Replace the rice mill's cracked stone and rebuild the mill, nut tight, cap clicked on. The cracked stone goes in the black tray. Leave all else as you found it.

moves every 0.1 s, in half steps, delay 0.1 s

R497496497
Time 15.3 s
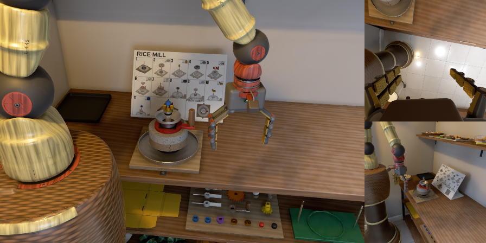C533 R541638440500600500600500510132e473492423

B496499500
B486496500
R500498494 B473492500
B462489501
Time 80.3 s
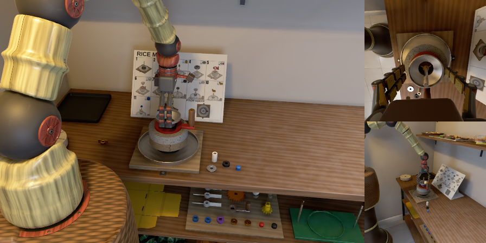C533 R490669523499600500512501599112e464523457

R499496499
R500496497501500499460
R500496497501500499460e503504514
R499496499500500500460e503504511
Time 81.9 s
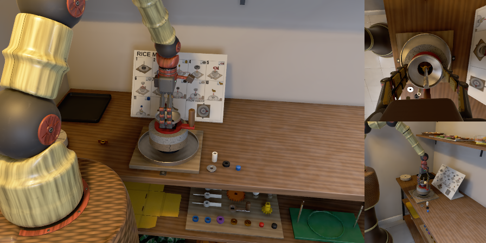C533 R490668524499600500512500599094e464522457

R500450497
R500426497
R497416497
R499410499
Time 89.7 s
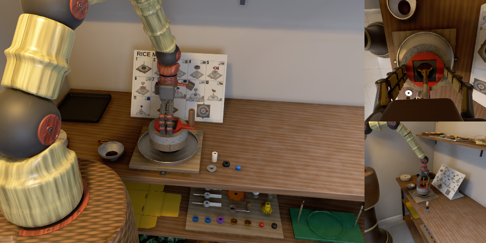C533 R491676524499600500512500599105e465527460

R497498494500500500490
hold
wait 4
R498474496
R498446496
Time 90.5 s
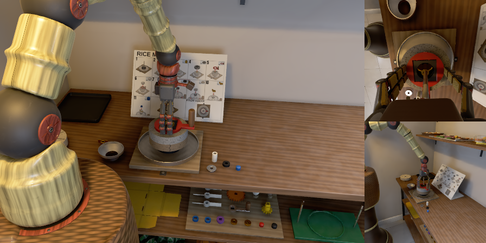C533 R490675524499600500512500599104e465526459

R498418496
R498406496
R499404499
R503408500
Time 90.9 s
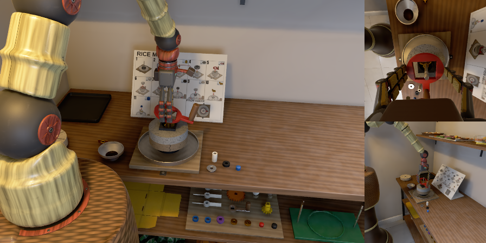C533 R490657523499600501512499599105e462515452

R518418495
R539432488
R570456479
R596478473
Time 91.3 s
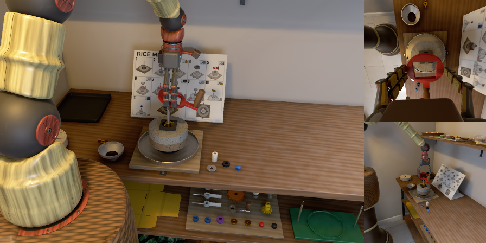C533 R499644521499600501512500599104e464509447

R608494468499500499500
R608496468
R605496468
R605494468
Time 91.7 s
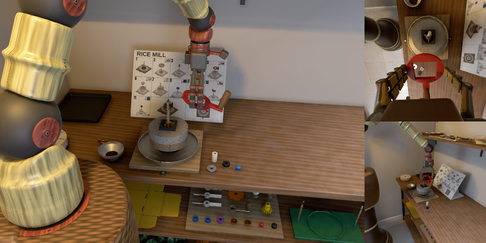C533 R519643516499600500512500599104e473511445

R605498468
R605504468
R605514468
R604524470
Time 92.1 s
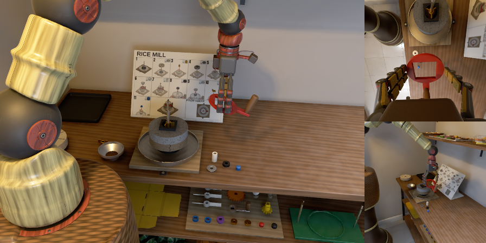C533 R545645509499600500512500599104e488518442

R597538471
R590550473
R580564474
R570576479
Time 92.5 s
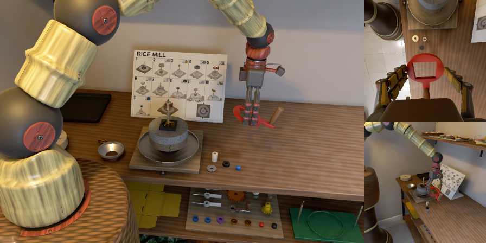C533 R565656503499600499512501599104e500531442

R556588482
R545596485
R534602488
R522604491
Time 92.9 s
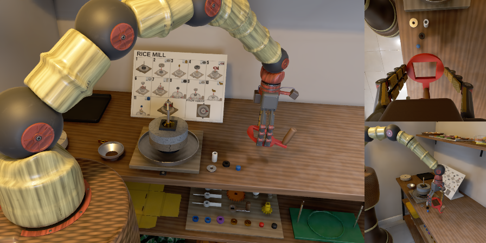C533 R576677500499600499512501599104e510549444

R514604494
R507600496
R501580499
R497556500
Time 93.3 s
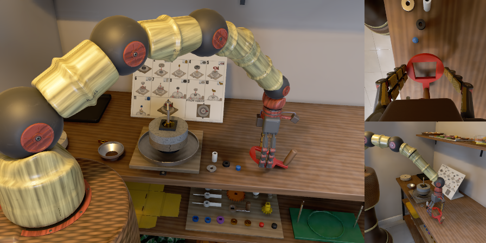C533 R579698500499600499512501599105e514566445

R494534500
R494526497500500500514
R496514499
hold
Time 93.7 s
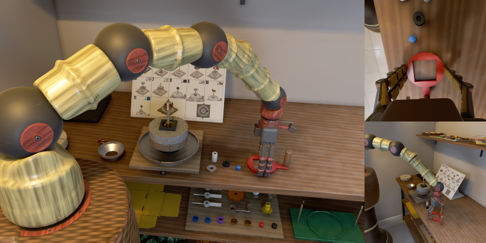C533 R578704500500600500512500599105e514571446

hold
hold
hold
hold
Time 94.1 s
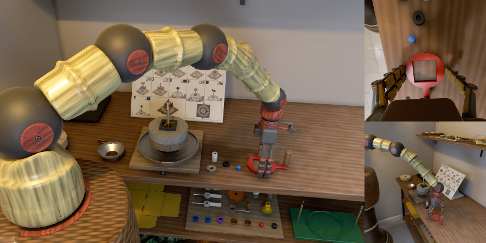C533 R578705500500600499512501599119e514571446

hold
hold
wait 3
R496494496
hold
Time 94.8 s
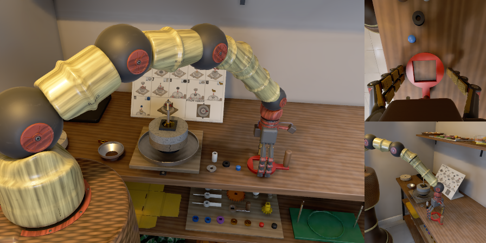C533 R578704500500600499512501599119e514571446

hold
hold
R497472497
R499444499
